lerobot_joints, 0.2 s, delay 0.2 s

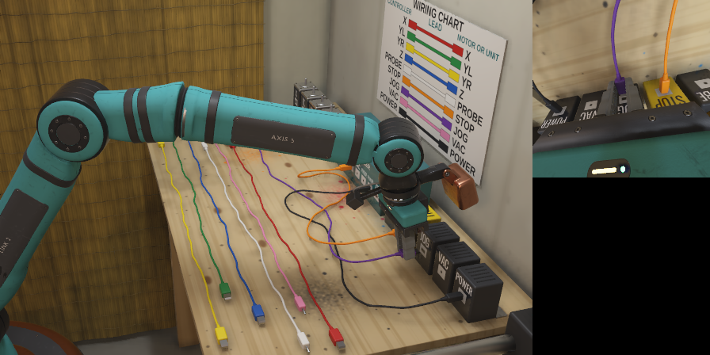R joints 13 27 71 4 71 -20, 948 -197 890, 19 2 -98, -10 100 0, 16. Camera 518 -1138 1587, 15 87 -48, 99 -17 0
{"j1.pos": 13.5, "j2.pos": 27.4, "j3.pos": 70.6, "j4.pos": 4.0, "j5.pos": 71.0, "j6.pos": -19.9, "grip.pos": 14}

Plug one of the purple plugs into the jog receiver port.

{"j1.pos": 13.4, "j2.pos": 28.1, "j3.pos": 69.7, "j4.pos": 4.1, "j5.pos": 71.4, "j6.pos": -20.4, "grip.pos": 0}
